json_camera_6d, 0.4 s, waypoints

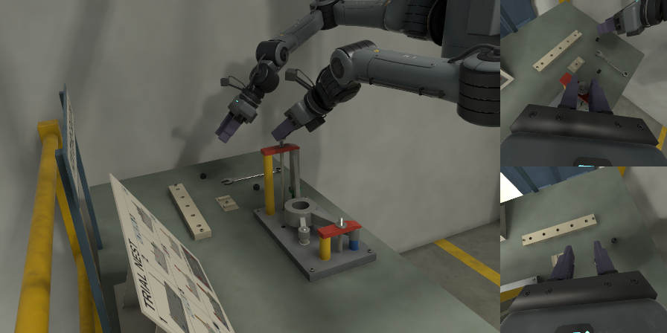R -83 -94 1250, -60 78 16, -26 -38 89, 38. L 78 -85 1041, -56 45 70, 60 -35 71, 23. Camera 587, -6 -91 -40
{"right": {"position": [-0.083, -0.094, 1.250], "rotation": [-0.756, -0.493, -0.430, -0.261, -0.376, 0.889], "gripper": 0.038}, "left": {"position": [0.078, -0.085, 1.041], "rotation": [-0.570, -0.818, 0.078, 0.604, -0.353, 0.714], "gripper": 0.023}}

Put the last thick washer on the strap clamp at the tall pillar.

{"right": {"position": [-0.083, -0.094, 1.250], "rotation": [-0.756, -0.493, -0.430, -0.261, -0.376, 0.889], "gripper": 0.038}, "left": {"position": [0.079, -0.071, 1.048], "rotation": [-0.570, -0.818, 0.078, 0.605, -0.353, 0.714], "gripper": 0.000}}
